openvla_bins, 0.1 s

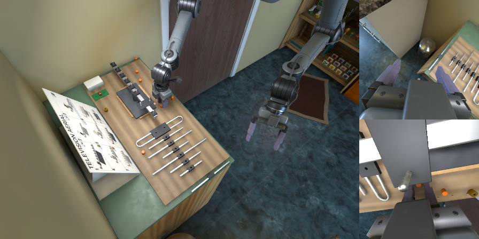R -86 -84 1152, -4 54 84, -61 -68 41, 28. L 311 84 862, -24 92 31, -94 -30 15, 94. Base. Camera 967, 4 -54 -84

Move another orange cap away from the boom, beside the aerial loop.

128 130 130 128 128 128 76 128 128 128 128 128 128 255 128 128 128
